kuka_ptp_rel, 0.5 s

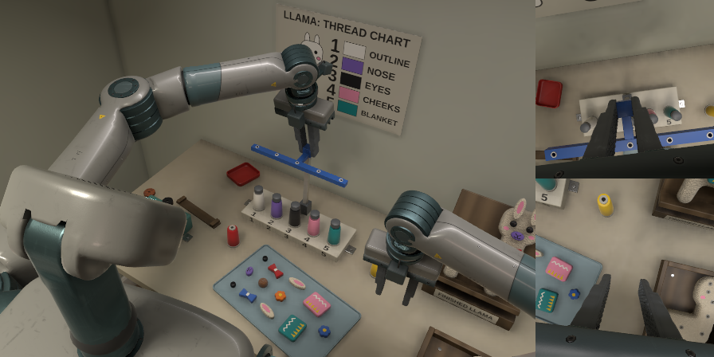R joints 78 63 -69 138 -97 99 83, 458 -306 147, 18 -3 -98, -17 -99 0, 43. L joints 100 6 -88 68 -94 86 48, 747 -51 240, 26 -6 -96, -25 -97 0, 21. Torso joints 681. Base. Camera -134 -248 921, 71 25 -65, 32 -95 -1

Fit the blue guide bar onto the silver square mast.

L: PTP_REL {A1 1.50, A2 0.39, A3 0.77, A4 0.69, A5 1.03, A6 1.45, A7 0.28}
L: GRIP(38.1)
